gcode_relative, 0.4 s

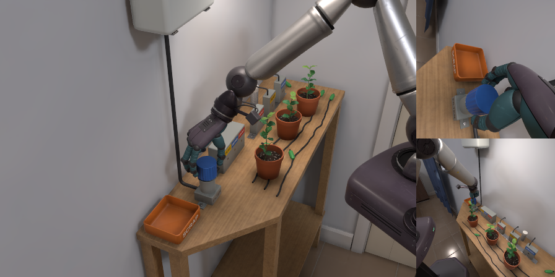R 406 385 110, 0 -1 -100, 10 99 -1, 59, tips 15 9 125, 24 83 126, 6 84 125, -10 41 63, -21 39 56. Camera -359 847 851, 69 -42 -59, -55 -84 -4

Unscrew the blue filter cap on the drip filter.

G91 G1 X0.4 Y0.0 Z-0.4 A0.2 B0.1 C-24.5 S58.9
M100 (ring) -0.5 -0.3 2.4
M100 (little) -0.4 -0.1 2.6
